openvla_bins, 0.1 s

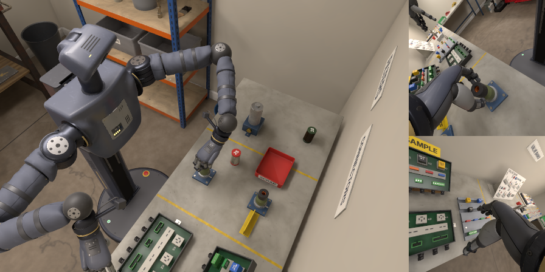R -278 372 845, 0 59 81, 35 76 -55, 96, tips 15 -12 123, 21 106 124, 4 106 125, -13 107 122, -28 104 102. L 1 113 1195, 0 58 82, 73 -56 40, 44, tips 15 -17 124, 24 -76 125, 6 -76 125, -10 -40 62, -22 -40 56. Base. Camera 1141, 0 -59 -81

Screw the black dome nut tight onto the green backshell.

128 128 128 128 128 128 255 128 128 128 128 128 128 128 128 128 128 128 128 128 128 128 128 128 128 128 113 106 115 128 128 128 128 128 128 128 128 128 128 128 129 128 128 128 128 128 128
